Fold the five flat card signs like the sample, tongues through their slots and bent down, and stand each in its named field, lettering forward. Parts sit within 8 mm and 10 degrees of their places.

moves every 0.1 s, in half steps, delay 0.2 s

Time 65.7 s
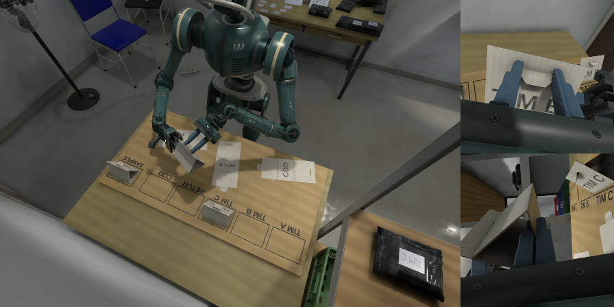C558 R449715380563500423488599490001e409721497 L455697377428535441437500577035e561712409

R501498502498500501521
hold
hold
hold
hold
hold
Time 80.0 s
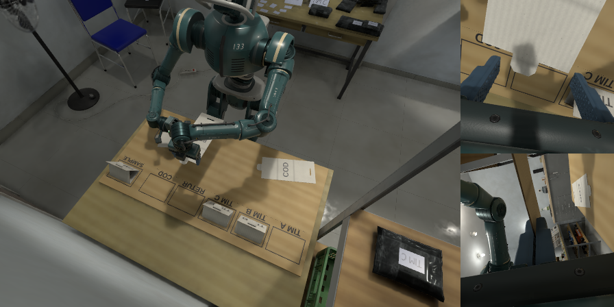C558 R456717408590500457500600499001e403718506 L454711374491598516595513471092e529672388

R492484484 L590508518582442528500
R492484484 L571524533582442528500e621584552
R492484482 L549536543582442528500e613586571
R492482482 L518532549584442529500e590588584
R492484482 L484520547582442528500e561584588
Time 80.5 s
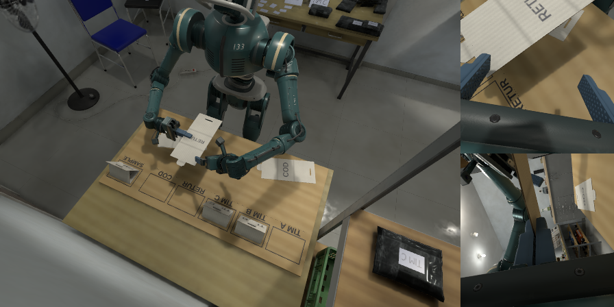C558 R454712404590500457500600499001e402717502 L477711377448561559585534539110e562691393

R492484482 L448500540569450525500e525570577
R492484484502500499500 L423486534556460520500e492558559
R494488487 L417476530535476513500e473540532
R495492489 L425474528519488507500e466522512
L449466519
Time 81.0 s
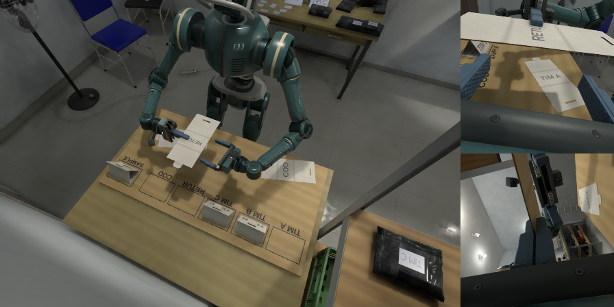C558 R452708399590500457500600500001e401715497 L471714388412506548548506587110e575711412

R499498498 L473460513
L491454509
L499448512
L503446516
R500510500 L507450519499500503460
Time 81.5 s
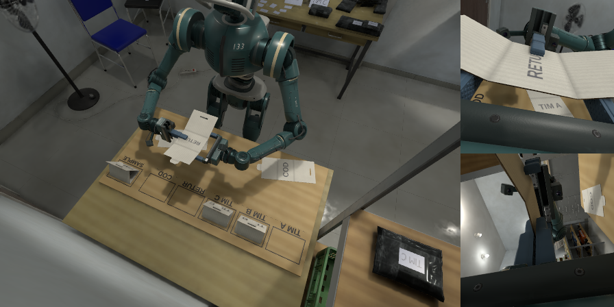C558 R450706397590498457501600499001e401715495 L459706393410501543543499590110e570713413

L508460518499500503460
L507470514501500502460
L505480511500502500460
L503488505500502500460
L501494502500500500490
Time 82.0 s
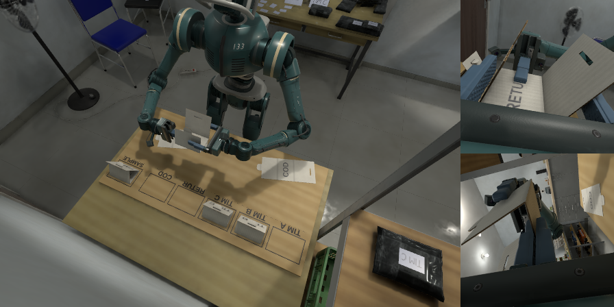C558 R451707398590499457501600500001e401715495 L461694397410500543543500590091e574710411

L500498500500500500490
L500502500500500500490
L500502500500500500490
hold
L500500500
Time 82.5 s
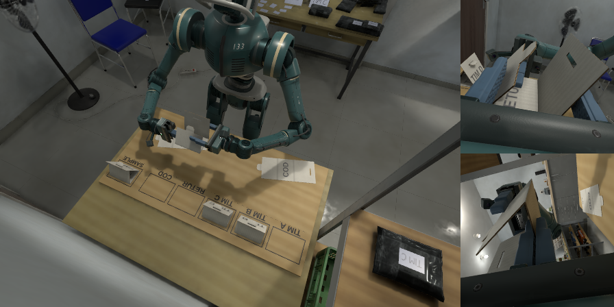C558 R451707397590500457500600500001e401715495 L461693398410500543543500590073e574710411

L500500500500500500490
L500500500500500500490
L500500500500500500490
L500500500500500500493
hold
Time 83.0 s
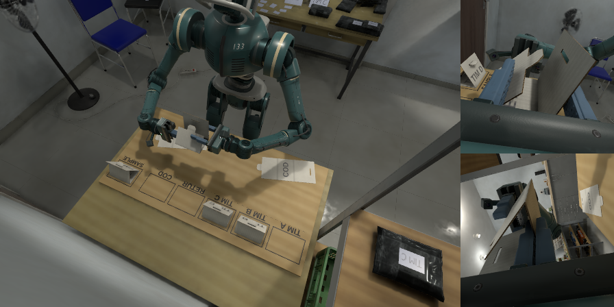C558 R451707397590500457500600500001e401715495 L461693398410500543543500590053e574710411

hold
L501502497
L502504495500500500490
L499502494
L497500495
L497500493
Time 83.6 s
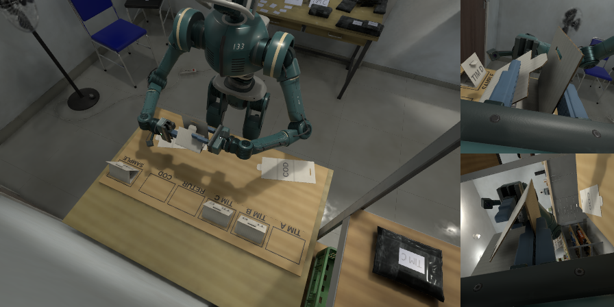C558 R451707397590500457500600500001e401715495 L461693397410500543543500590037e574710411

L496502491e497494493
L495500489
L495500489
L495500489
L497500493
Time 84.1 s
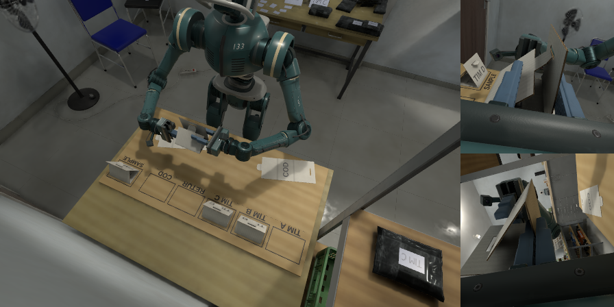C558 R451707397590500456500600500001e401715496 L460693395410500543543500590036e573709410

L498500496
hold
hold
L498500496
L497500495
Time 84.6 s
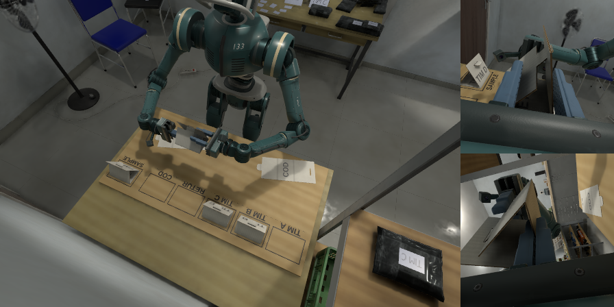C558 R451707397590500457500600500001e401715496 L459693394410500543543500590036e572709409

L496500491
L494500487
R500500500500498500500 L495500489
L496500491
hold
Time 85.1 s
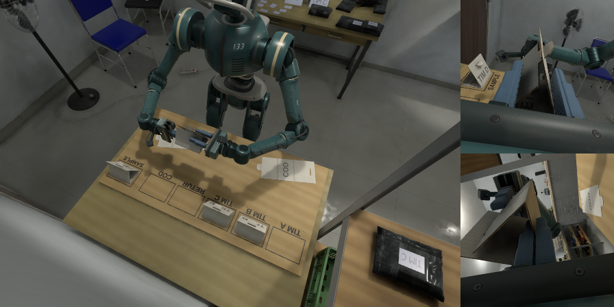C558 R451707397590500457500600500001e401715496 L458693392410500543543500590036e570709408

hold
R503500501498500501500 L501498497
R502502499 L502492495498502501510
R499504494495502504500 L507478490496502502500
R496504486494508505500 L511462486493502499500
